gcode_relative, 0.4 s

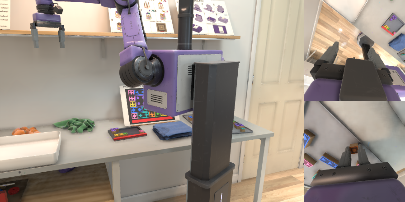R 400 -697 41, 0 0 -100, 39 -92 1, 24. L 443 408 539, 0 0 -100, 0 -100 0, 94. Base. Camera -539 753 526, 70 -67 -23, -69 -72 0

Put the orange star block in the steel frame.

T1 G91 G1 X-8.4 Y50.6 Z46.0 A0.4 B0.1 C-3.2 S18.4
